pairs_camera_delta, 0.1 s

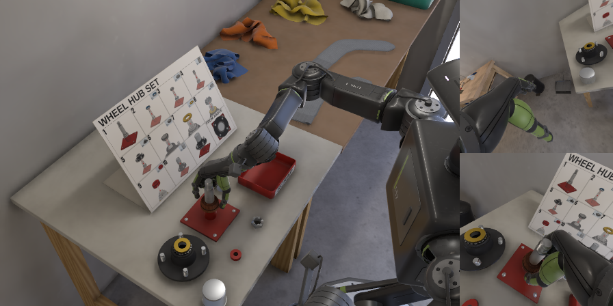R -53 121 1146, -13 86 50, -90 -31 30, 39, tips 15 10 125, 15 83 125, 7 44 74, -10 40 66, -22 39 59. L 28 332 741, 0 69 72, 99 11 -10, 96, tips 15 12 123, 21 -106 124, 4 -106 125, -13 -107 122, -28 -104 102. Base. Camera 989, 0 -69 -72

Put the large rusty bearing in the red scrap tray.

R: position x=+0 y=+0 z=+0 rotation rx=+0.0 ry=+0.0 rz=+0.1 grip=-4 thumb thumb_x=+0 thumb_y=+4 thumb_z=+0 index index_x=+1 index_y=-5 index_z=+0 middle middle_x=+0 middle_y=+0 middle_z=+0 ring ring_x=+0 ring_y=+0 ring_z=+0 little little_x=+1 little_y=+0 little_z=+0 | L: position x=+0 y=+0 z=+0 | base forward=+0 left=+0 turn_left=+0.0
